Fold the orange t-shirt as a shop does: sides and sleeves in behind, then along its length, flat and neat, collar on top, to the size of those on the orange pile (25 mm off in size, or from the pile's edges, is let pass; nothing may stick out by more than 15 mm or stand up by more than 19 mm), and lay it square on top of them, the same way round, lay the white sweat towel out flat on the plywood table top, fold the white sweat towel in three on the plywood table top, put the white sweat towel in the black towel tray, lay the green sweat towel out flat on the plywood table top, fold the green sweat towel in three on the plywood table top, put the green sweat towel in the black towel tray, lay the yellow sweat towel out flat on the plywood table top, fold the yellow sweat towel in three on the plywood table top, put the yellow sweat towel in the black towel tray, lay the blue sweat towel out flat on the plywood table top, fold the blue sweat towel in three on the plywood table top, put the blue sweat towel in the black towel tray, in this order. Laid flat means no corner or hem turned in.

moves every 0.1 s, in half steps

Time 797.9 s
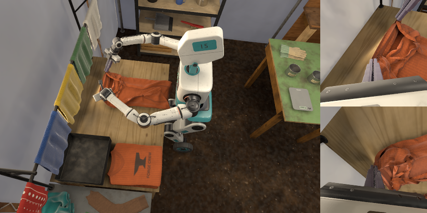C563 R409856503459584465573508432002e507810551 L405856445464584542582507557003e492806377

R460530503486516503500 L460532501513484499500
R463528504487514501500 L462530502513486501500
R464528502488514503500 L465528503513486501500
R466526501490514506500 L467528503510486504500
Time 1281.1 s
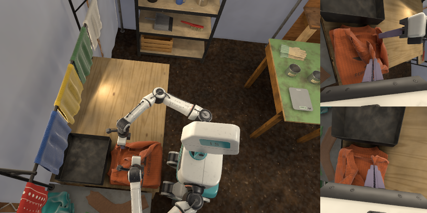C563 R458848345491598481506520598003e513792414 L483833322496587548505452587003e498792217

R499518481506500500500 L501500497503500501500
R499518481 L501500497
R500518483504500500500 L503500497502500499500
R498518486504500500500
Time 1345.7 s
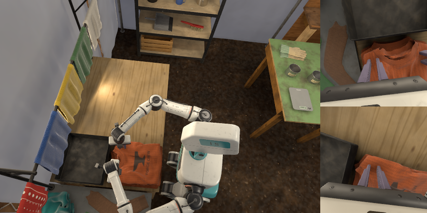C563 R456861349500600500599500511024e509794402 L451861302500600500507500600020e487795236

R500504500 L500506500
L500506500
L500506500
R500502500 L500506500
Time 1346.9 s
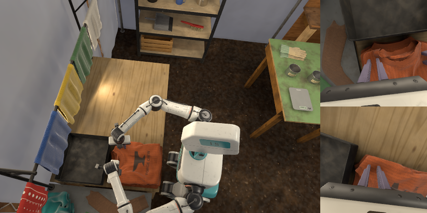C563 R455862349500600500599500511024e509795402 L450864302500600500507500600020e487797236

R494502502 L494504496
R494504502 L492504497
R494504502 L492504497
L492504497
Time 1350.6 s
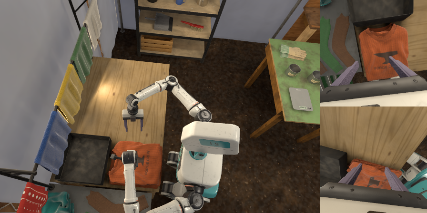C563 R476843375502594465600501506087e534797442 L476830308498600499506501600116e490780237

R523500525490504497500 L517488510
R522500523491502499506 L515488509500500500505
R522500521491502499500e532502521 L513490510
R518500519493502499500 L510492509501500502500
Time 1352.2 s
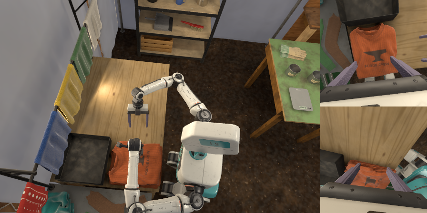C563 R482843381501590457600500503100e544799448 L481827324497600499506501600128e487776251

L503498533
L501500519
L500500506
hold
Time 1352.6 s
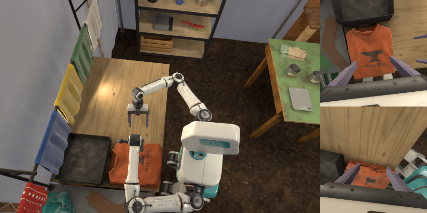C563 R482843381501590457600500503100e544799449 L481827329497600500506501600128e487775256

hold
R501500491503500501494 L499500492
R501500480507498501486 L498500486
R500500474509498501500 L499498481
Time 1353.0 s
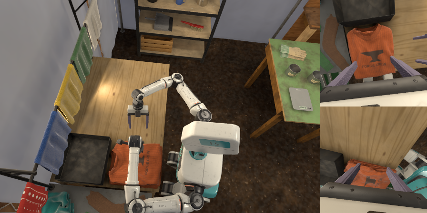C563 R482843378501591460600500504100e542798448 L481827327496600500506500600128e487775254

R500500472511498500477 L500498478502502499500
R501498470511496500500 L499500477
R499498466513494501490 L498500473
R498500464513496501500 L498500473
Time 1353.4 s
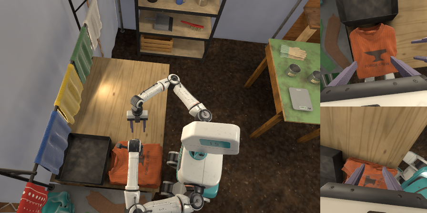C563 R482843371502595468600500507067e536796443 L481827322497600501507499600128e488776249

R500500463513496501489 L498500473
R502500462516496502500 L497500471
R499500461516496502490 L498498468
R499500460515494500500 L498500468
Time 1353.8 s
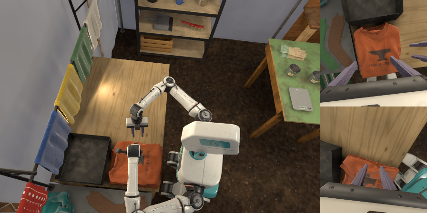C563 R482843363502598479599500510046e528793436 L480826315497600501507499600128e489777243

R500502457515494500492e462478453 L498500468
R499506455516494502500e466476453 L497500467
R500512452514492503493 L498500464
R501518454514492503500 L497500467
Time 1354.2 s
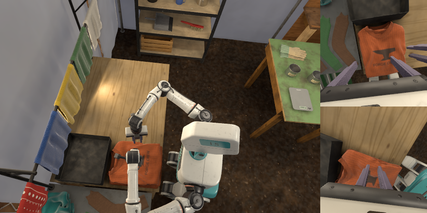C563 R482845353501600491599500516031e520788425 L480827308497600501507499600128e491778236

R499522461514492503495 L497500471
R499526477512494502500 L497500477
R499526487510496503500 L500500485
R500528496 L501500491
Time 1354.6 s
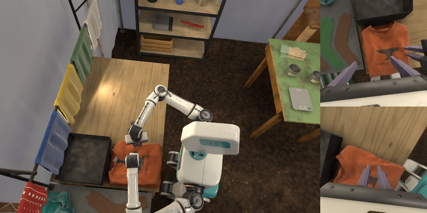C563 R482850348500600500598500520026e515788417 L480827303497600501507499600128e493779231

R501532497 L500500494
R500534500 L499500496
R498534501 L499500498
R500532500 L499500498
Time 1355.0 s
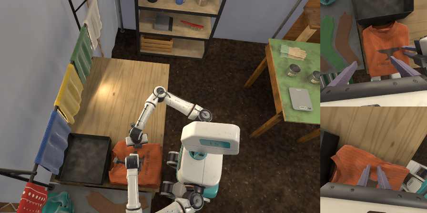C563 R482858348500600500598500519026e514792416 L479826302497600501507500600128e493779231

R500526500
R500516500
hold
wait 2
R500500500
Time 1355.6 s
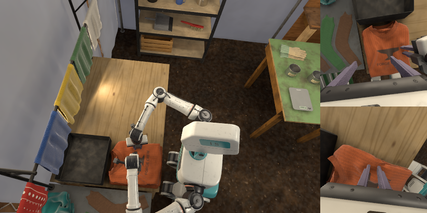C563 R482860348500600499598500519026e514794417 L479826302497600501507500600128e493779230

R500504500
R500508500
R500510500
R500510500
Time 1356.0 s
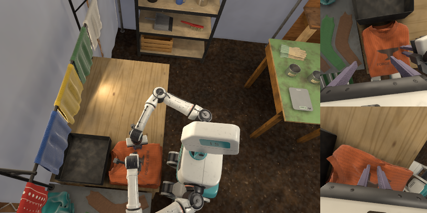C563 R482862348500600499598500519026e514795417 L479826302497600501507500600128e493779230

R500508500
R501508502
hold
R500504500
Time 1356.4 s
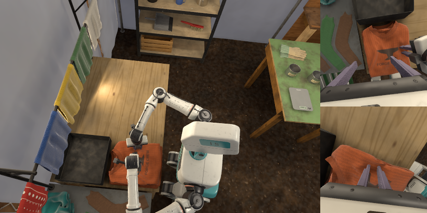C563 R482863348500600499598500519026e514795417 L479826302497600501507500600128e493779230

R500506500
R500506500
R500506500
R500506500
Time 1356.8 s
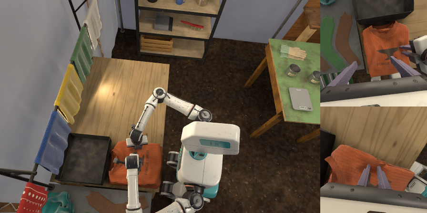C563 R482864348500600499598500519026e514796417 L479826302497600501507500600128e493779231

R500506500
R500506500
R500508500
hold
R503508501
R503508503
R504508505
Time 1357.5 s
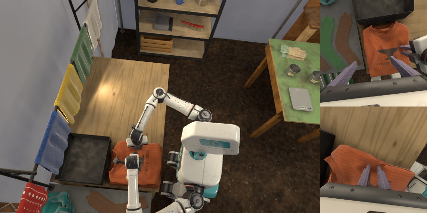C563 R482864349499600499598501519026e514796417 L480826302497600501507500600128e493779230

R504508505
R505508507
R505508507
R506510509 L500500500
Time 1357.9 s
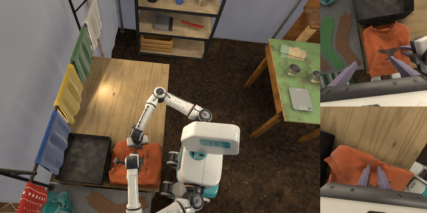C563 R483864349499600499598501519026e515796418 L479827302497600501507500600128e493779230

hold
R506508509
R506508509
hold
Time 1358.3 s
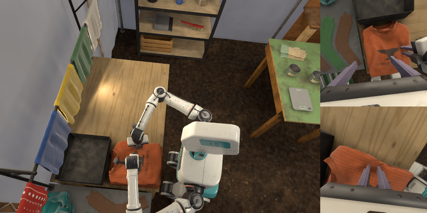C563 R483864350499600499598501519026e515796419 L480827302497600501507500600128e493779230

hold
R502508506
R502506506
R502496506 L499500503
R502482506 L500500504
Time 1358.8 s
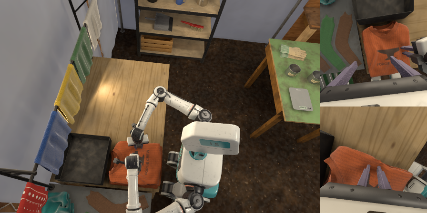C563 R483863350500600499598501519026e515796419 L479827303497600501507500600128e493779231

R501470504502498499500 L500500506
R500464500502498499500 L500500506
R499462498502500499500 L500500506
R500464500501500497505 L501500508
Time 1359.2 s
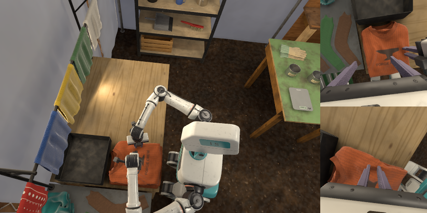C563 R483855350500600500598500520026e515793418 L480826304497600501506500600128e492779232

R500472500497502499500 L502500510
R499478503493504499517 L502500510
R500482506488504498500 L500500511
R501484513484506498511 L500500511
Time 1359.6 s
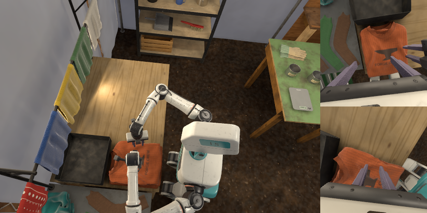C563 R483851351501600494598500518053e517791421 L480826306497600501507500600128e492779234

R503486518482508499500 L500502511500498500500
R503486525480508499512 L500502511
R503488529480508499500 L500500511
R504490537481508497511 L502500510
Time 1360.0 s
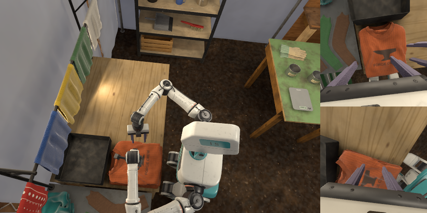C563 R484848357501598479599501511076e524794431 L480827309497600500506500600128e491778236

R506490541481508497500e547512552 L502500510
R507492545482508499510e551510551 L500500511
R506492547482508499500e551514546 L500500511
R505494550484508498509e551514542 L502500510
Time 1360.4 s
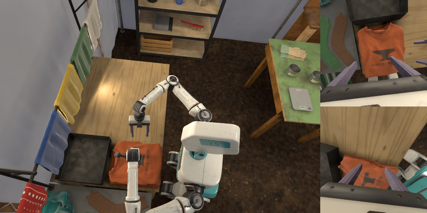C563 R485846367501594466600501505096e534797442 L480827311497600501506500600128e490778238

R505496550484506498500 L501500508
R507494549485506500508 L501500508
R506496547487506499500 L499500509
R505500545488506498506 L499500509
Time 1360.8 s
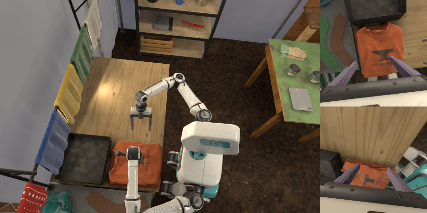C563 R487845378500590456600500500110e545800449 L480827313497600501506500600128e490778240

R504500542488504498500 L500500506
R506500536491504499500 L500500504
R504498520496502500500 L501500504
R500500506 L501500502
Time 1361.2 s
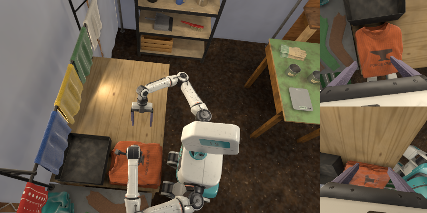C563 R487845384499587451600500498110e552802453 L480827314497600500506500600128e489778241

hold
hold
R498494501501502502497 L501500513
R496486500503502503495 L500500526
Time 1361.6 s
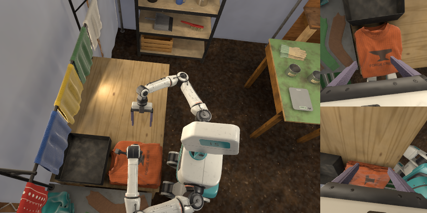C563 R487844384498587451600500497110e552802453 L480827315497600501506500600128e489777242

R495480498504502505500 L500500537
R495480498505504507493 L501500540
R494478500505504507500 L500500543498502501500
R494478500505504507500 L500500543
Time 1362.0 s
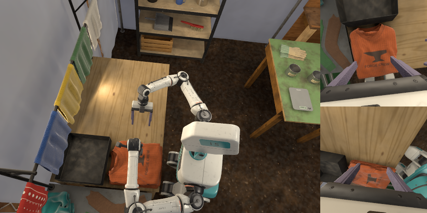C563 R486839384493589455600505495102e552800453 L480827324497600499507501600128e487776250

R493480499505502507500 L501500539
R493484499502502506500 L501500530
R497492499 L500500517
R500498500500500500497
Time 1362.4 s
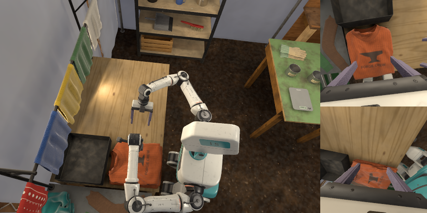C563 R485837383490589456599508494102e551799453 L480827330497600499507501600128e487775257

R500500500500500500497
hold
R500500500
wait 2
R500496500e502488499 L500496500e501488497
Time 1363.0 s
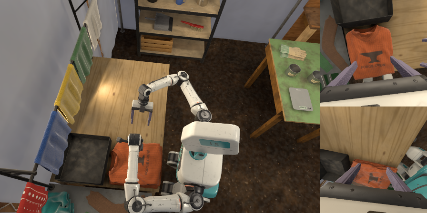C563 R485836383490589456599508494099e551799453 L480827330496600500507501600128e487775257

R500482500e502476499 L500482500e501476497
R500466500e500462500 L500466500e501464497
R500454500e500456500 L500454500e502458499
R500452500e497458499 L500450500e502456499
